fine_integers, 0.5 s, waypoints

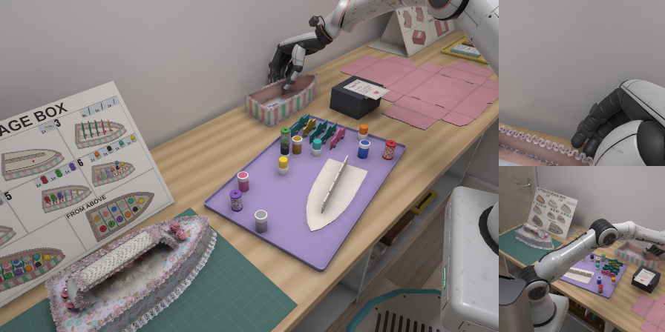R 710 -465 49, 22 43 -88, 89 -45 0, 29, tips 22 41 177, 30 92 178, 6 90 178, -17 91 173, -39 95 156. Base. Camera 326 534 570, 36 -68 -64, -90 -42 -5
70995,-46470,4949,-23974,-14712,-6153,2863,2168,4098,17662,2959,9186,17818,562,8996,17801,-1731,9146,17270,-3950,9486,15551,0,0,0

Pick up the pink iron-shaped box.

71070,-46456,4151,-24018,-14740,-6137,1138,2084,4865,17663,2958,8028,17823,559,8076,17813,-1731,8179,17274,-3861,8308,15551,67,37,0
